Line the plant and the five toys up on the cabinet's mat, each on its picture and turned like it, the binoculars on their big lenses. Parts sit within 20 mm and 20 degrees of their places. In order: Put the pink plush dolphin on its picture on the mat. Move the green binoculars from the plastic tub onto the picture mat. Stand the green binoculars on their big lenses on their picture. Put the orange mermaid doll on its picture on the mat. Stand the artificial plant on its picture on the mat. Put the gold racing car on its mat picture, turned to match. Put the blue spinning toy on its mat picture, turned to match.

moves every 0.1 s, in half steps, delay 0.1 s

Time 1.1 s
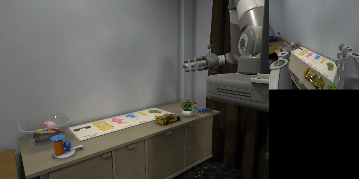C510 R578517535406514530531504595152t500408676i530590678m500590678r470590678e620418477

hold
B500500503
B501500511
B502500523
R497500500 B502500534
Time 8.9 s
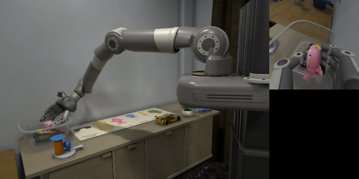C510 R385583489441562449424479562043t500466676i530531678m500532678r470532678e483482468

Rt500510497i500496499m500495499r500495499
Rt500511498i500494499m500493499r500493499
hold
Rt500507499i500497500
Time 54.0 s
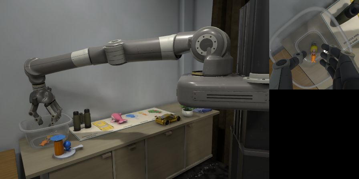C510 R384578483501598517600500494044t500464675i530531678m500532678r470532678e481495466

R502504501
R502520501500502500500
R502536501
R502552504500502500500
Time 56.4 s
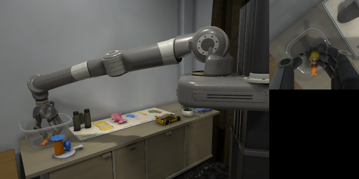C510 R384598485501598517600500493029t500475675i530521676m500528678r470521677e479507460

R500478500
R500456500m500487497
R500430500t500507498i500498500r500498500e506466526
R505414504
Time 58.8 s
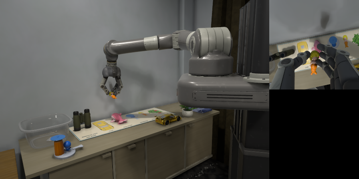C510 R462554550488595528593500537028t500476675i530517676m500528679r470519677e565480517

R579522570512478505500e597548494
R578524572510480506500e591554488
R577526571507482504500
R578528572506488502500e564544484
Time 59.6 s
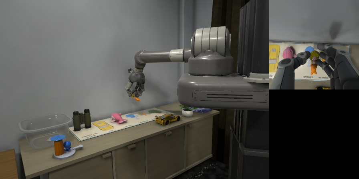C510 R497566582477591533583501556028t500476675i530517676m500528679r470519677e599500512

R553554548e519540487
R532570530e505546491
R515576513501500498500e498544493
R503570503e495540493
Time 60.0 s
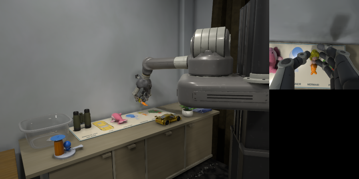C510 R507579592477592533583501556028t500476675i530517676m500528679r470519677e603509510

R498554499
R498540499
R500520500
hold
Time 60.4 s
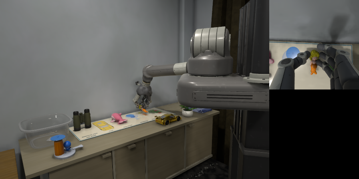C510 R507590592477591533583500556028t500476675i530517676m500528679r470519677e601516509

hold
hold
R496508499
R496516499500502500500
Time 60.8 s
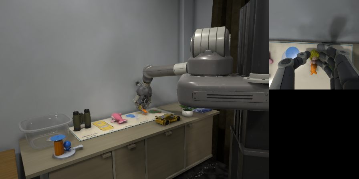C510 R508590592477591534583500556028t500476675i530517676m500528679r470519677e601516509

R496518499
R498514499
hold
hold
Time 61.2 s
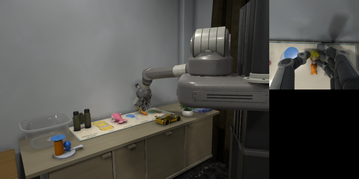C510 R507594592477591534583500555028t500476675i530517676m500528679r470519677e600518509

hold
Rt500508498m500484495
Rt500506498m500488496
Rt500502499m500496499r500499500
R500498500t500499500i500501500m500501500r500501500
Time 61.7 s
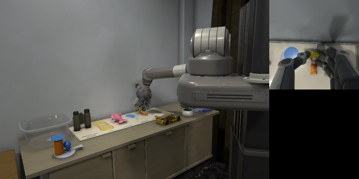C510 R507594592477591534583500555029t500476676i530517676m500528679r470519677e600518509

Rt500498500i500502500m500502500r500503500
R501494498t500497500i500504500m500503500r500504500
R504476495t500496500i500505500m500504500r500505500e510494498
R510456488t500488500i500515501m500510499r500514501e518486497
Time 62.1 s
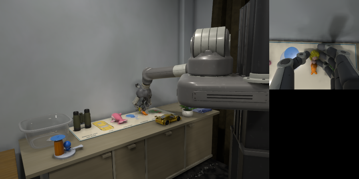C510 R507593592477591534583500555033t500474676i530519676m500530679r470521677e601517509

R525442471t500481500i500522501m500517499r500522501e540472490
R540436456t500475500i500528501m500523499r500525501e561462481
R555438445t500475500i500526501m500522500r500525501e572464472
R558450439i500518500m500512500r500517500e574460466
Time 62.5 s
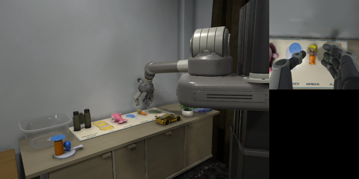C510 R512581586477591534583500555066t500457676i530540678m500546678r470541678e609512506

R533470452e546424484
R512488474498498499500e513384503
R512496489r500502500e497364503
R519494493497500500500e494394498
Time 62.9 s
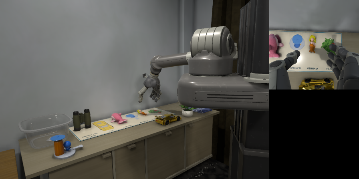C510 R520574576477591535583499556095t500440676i530558678m500558678r470557678e620495502

R518492491499502502500e501444493
R513494490e506476492
R509494489e502476494
R509494489e501466493
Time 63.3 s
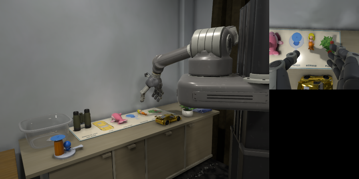C510 R524573574477591535583500555095t500440676i530558678m500558678r470558678e620480501

R510494488e494460495
R512494489e497456492
R512494489e494458492
R509494489e494460492
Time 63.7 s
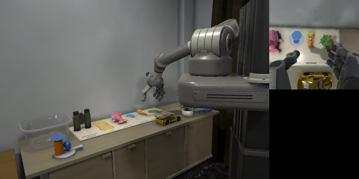C510 R526572572477591534583500555095t500440676i530558678m500558678r470558678e620471500

R512494489e491460492
R520490480e486432483
R531486466500498500500e479404469
R541482458e471392460
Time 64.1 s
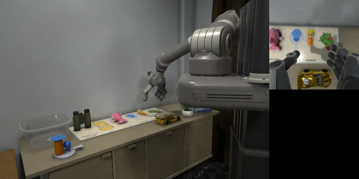C510 R529570568477591534583500555096t500440676i530558678m500558678r470558678e618460497

R545482457502500501500e468396454
R552480455503498503500e464398446
R557480451503496503500e461404441
R553484456503496503500e465426449
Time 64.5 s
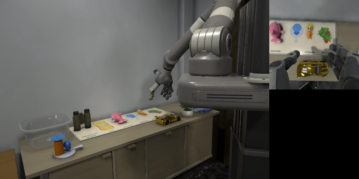C510 R539566559476590536583500556096t500440676i530558678m500558678r470558678e610436487

R540490468503498503500e476452464
R531496479503498503500e484470476
R528496482503496503500e487476478
R528498476e480474480
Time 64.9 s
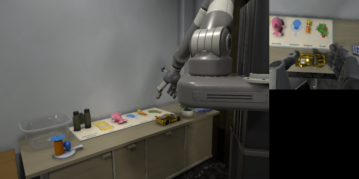C510 R549563551473588538581500558096t500440676i530558678m500558678r470558678e604423477

R529500472502498501500e446464486
R546494474506496505500e437460481
R578488470512494508500e461466472
R599490467513492509500e497484476
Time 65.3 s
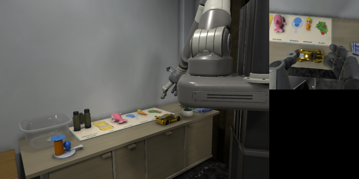C510 R557562546470586540580500560096t500440676i530558678m500558678r470558678e595416473

R609498474512492510500e515500492
R605508487509492511500e525516511
R603514499509492511500e529530527
R604522510512492510500e530544544
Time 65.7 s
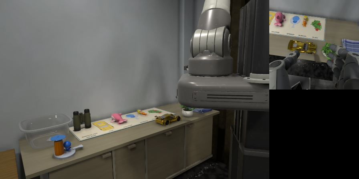C510 R579561541461580546576500565096t500440676i530558678m500558678r470558678e597415471

R601530520511492509500e531558556
R579542531509494508500e524568565
R550556540508496506500e513574571
R517556538505498504500e498566564
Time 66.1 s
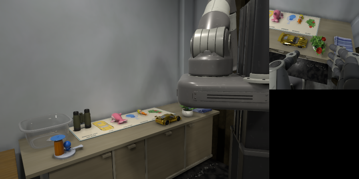C510 R601568545452573549572500570096t500440676i530558678m500558678r470558678e603428483

R495542530e491546545
R487524518503502500500e493524523
R494508508e499508507
hold
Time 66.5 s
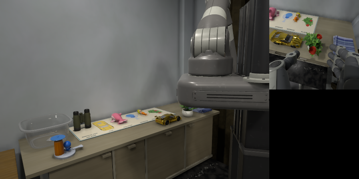C510 R602577551450571550570500571096t500440676i530558678m500558678r470558678e603439493

hold
hold
R498500499
R496504502
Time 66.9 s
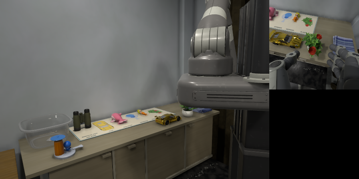C510 R602577552450570551571500571096t500440676i530558678m500558678r470558678e603439493

R487516512
R475532523
R464548533497498500500
R460554537
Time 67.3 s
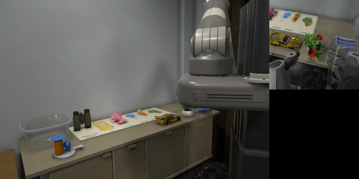C510 R599581554450570550571500571096t500440676i530558678m500558678r470558678e602442496

R466550534
R471540528
R477530520
R484522515
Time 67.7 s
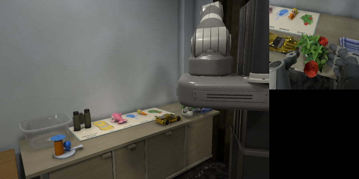C510 R591592562449571549570501571096t500440676i530558678m500558678r470558678e599451502

R494510508
R499502502
hold
hold
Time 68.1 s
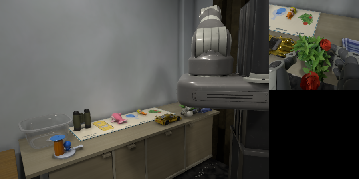C510 R589595564449571549570501571096t500440676i530558678m500558678r470558678e598454504

Rt500506500i500494500m500496500r500495500
Rt500513500i500487500m500489500r500489500
Rt500512500m500489500r500488500
Rt500509500i500488500m500489500r500488500
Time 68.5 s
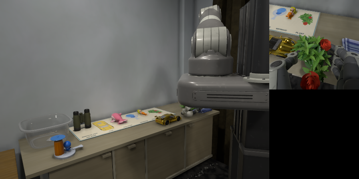C510 R589595564450571549570501571082t500447676i530550678m500552678r470552678e598454504

Rt500511500i500490500m500488500r500488500
Rt500504500i500495500m500495500r500495500
Rt500505500i500496500m500495500r500495500
Rt500503499i500499500m500498499r500499499
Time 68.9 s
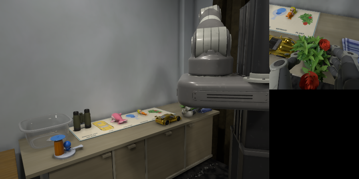C510 R589595564450571549570501571065t500455676i530540678m500543679r470540678e598454504

Rt500507499i500497500m500495499r500497499
Rt500511498i500496499m500493498r500495499
Rt500511498
Rt500512498i500495499m500490499r500493499
hold
Rm500489499
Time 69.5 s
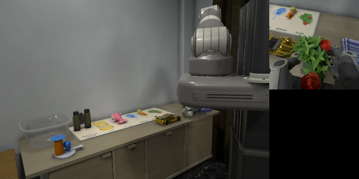C510 R589595564450571549570501571063t500457676i530535677m500543678r470539678e598454504

hold
R497496500
R493480505
R481468513
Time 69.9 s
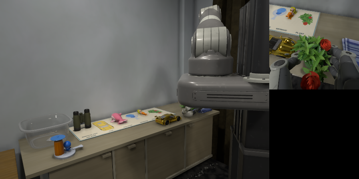C510 R589595564450571549570501571063t500457676i530533677m500543678r470539678e598454504

R457472529
R434484546
R418494556
R411496561
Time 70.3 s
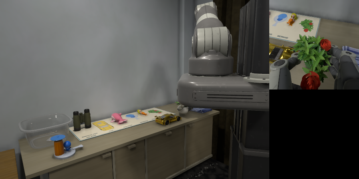C510 R580589570450571549570501571063t500457676i530533677m500543678r470539678e591450505

R409496557501500498500e450506513
R409496557501498498500
R409496554
R409496554
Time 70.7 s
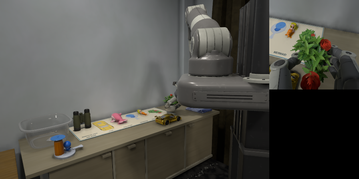C510 R560589584449571549570500572063t500457676i530533677m500543678r470539678e580452508

R415498551
R424500546503500500500
R438508536
R454516526
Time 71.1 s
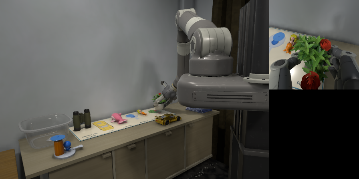C510 R541589595449571549569500572063t500457676i530533677m500543678r470539678e568455510

R476522513
R493522505
R502514501
hold
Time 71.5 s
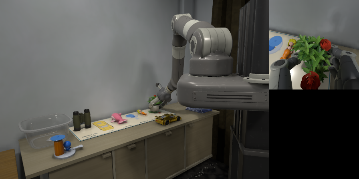C510 R535593599449571549569500572063t500457676i530533677m500543678r470539678e564461513

hold
Rt500510499m500490499
R501498498500498500500t500505499m500495499r500497499
R501496498t500499500m500501500r500501500
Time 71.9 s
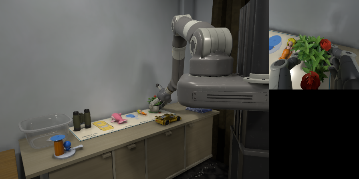C510 R535594599449571549569500572063t500457676i530533677m500543678r470539678e565461513

Rt500498500i500502500m500502500r500502500
R501496498t500497500i500503500m500503500r500503500
Rt500496500i500505500m500504500r500504500
Rt500492500i500514501m500508500r500510500
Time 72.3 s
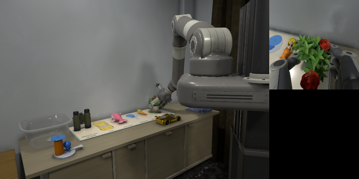C510 R535593599449571549569500573068t500454676i530535677m500546678r470542678e565461513

R500498500t500484500i500522501m500515500r500517500
R501494498t500478500i500527501m500521500r500522500
R506478492500498500500t500473500i500528500m500522499r500525500
R512462486498494499500t500481500m500517499
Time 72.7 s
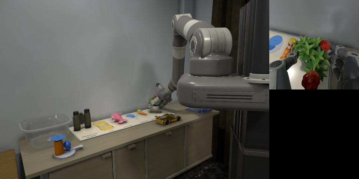C510 R535592599449571549569500573103t500437676i530560679m500564679r470562678e565460512

R518446479497486497500i500511500m500509500r500510500
R522438471498476496500i500505500m500503500r500504500
R523440464497468495500
R524448460494464495500
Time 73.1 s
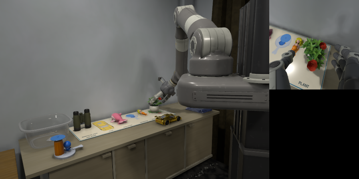C510 R539580593445572541558499581130t500423676i530576678m500576678r470576678e567451508

R521456460494462495500
R519464459495462493500
R518470457497462492500
R518472457497462492500
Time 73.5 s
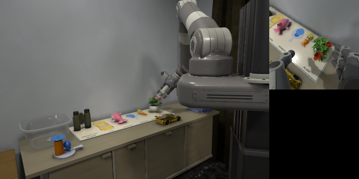C510 R544571584440576523534499594130t500422676i530576678m500576678r470576678e569444505

R518478457495462493500
R518484457497462492500
R516488456498462493500
R516492453500462494500
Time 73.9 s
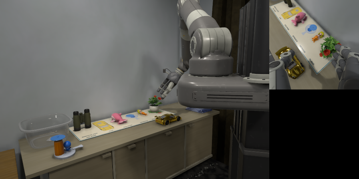C510 R548566574441580504506499600130t500422676i530576678m500576678r470576678e570441503

R519500453500462494500
R519506453498462493500
R517512452498462493500
R517518449500462494500
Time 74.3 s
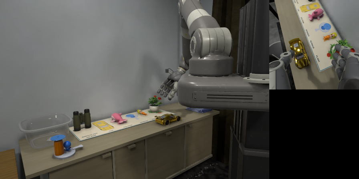C510 R552566563446583488478499598130t500422676i530576678m500576678r470576678e571440502

R517526446501462496500
R515536445502462494500
R510548451502466494500
R504556459501472496500
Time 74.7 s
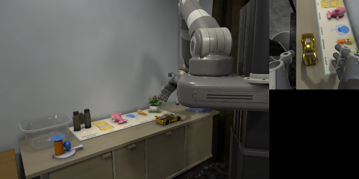C510 R556573551454586475451499587130t500422676i530576678m500576678r470576678e571441503

R498554472501482496500
R493542484500490497500
R495522493
hold
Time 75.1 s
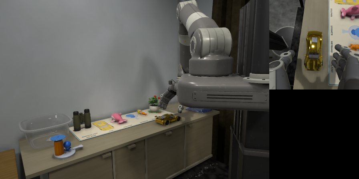C510 R555584545460586470441500581130t500422676i530576678m500576678r470576678e570446506

hold
hold
R494518498t500505500i500497500m500496500r500496500
R490536494503502500500t500513500i500489500m500488500r500489500
